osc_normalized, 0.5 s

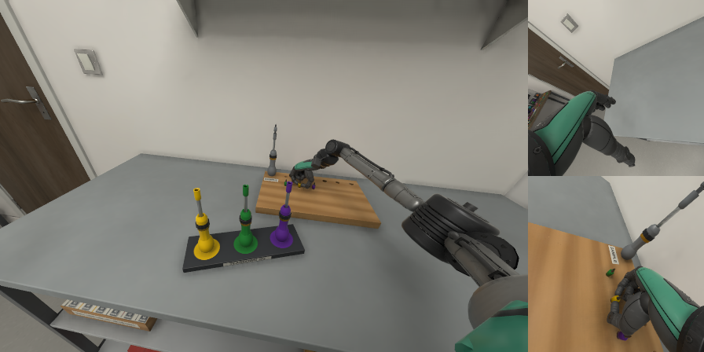R 663 -400 30, 0 0 -100, 90 45 0, 3, tips 17 33 106, 18 59 108, 6 44 74, -10 40 66, -21 39 60. L 507 329 287, 0 0 -100, -100 0 0, 96, tips 15 12 123, 21 -106 124, 4 -106 125, -13 -107 122, -28 -104 102. Base. Head -20 23. Camera 154 -32 434, 79 -32 -51, -35 -94 5

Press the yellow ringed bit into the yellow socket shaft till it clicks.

[-0.001, -0.003, 0.041, 0.000, 0.000, 0.000, 1.00, 0.006, 0.030, -0.014, 0.010, -0.024, -0.015, 0.002, 0.002, -0.016, 0.000, 0.000, -0.016, -0.002, 0.001, -0.016, 0.000, 0.000, 0.000, 0.000, 0.000, 0.000, -1.00, 0.000, 0.000, 0.000, 0.000, 0.000, 0.000, 0.000, 0.000, 0.000, 0.000, 0.000, 0.000, 0.000, 0.000, 0.000, 0.000, 0.000, 0.000, 0.000, 0.000]
